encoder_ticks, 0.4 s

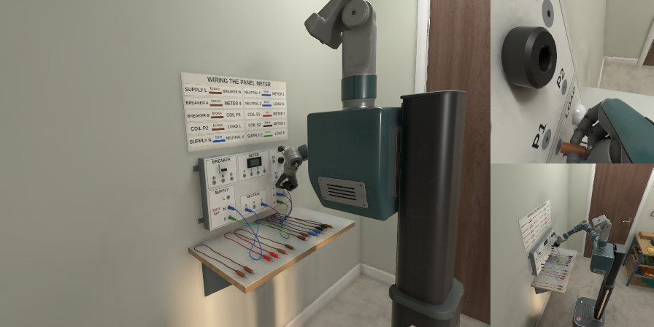R joints 101 61 -122 104 -131 64 -11, 603 -322 150, 62 28 -73, 0 -93 -36, 0, tips 15 36 105, 18 58 108, 7 45 62, -10 43 56, -22 42 51. Torso joints 721. Base. Camera -235 580 474, 76 -63 -15, -64 -76 -6
3199,2742,659,3236,557,2773,1919,0,15,36,105,18,58,108,7,45,62,-10,43,56,-22,42,51,721,0,0,2048

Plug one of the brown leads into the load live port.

3192,2719,667,3200,568,2758,1907,0,21,58,91,24,35,92,7,45,62,-10,43,55,-21,42,51,722,0,0,2048
